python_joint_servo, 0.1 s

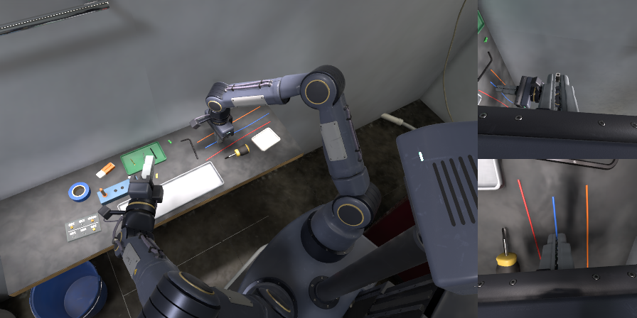R joints -5 46 5 80 -28 61 126, 552 -154 23, 0 -1 -100, 98 -20 0, 1. L joints 2 19 -11 118 -76 -57 123, 530 130 229, 68 -73 -5, 5 -2 100, 5. Torso joints 421. Base. Camera 106 310 966, 31 -41 -86, -73 -68 7
right.servo_j([-0.090, 0.800, 0.088, 1.397, -0.481, 1.058, 2.191])
right.gripper.move(0.001)
left.servo_j([0.033, 0.324, -0.188, 2.057, -1.324, -0.999, 2.151])
left.gripper.move(0.005)
torso.move(0.421)
base.move(0.000, 0.000, 0.000)

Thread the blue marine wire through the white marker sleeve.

right.servo_j([-0.104, 0.747, 0.095, 1.380, -0.461, 1.117, 2.175])
right.gripper.move(0.003)
left.gripper.move(0.007)
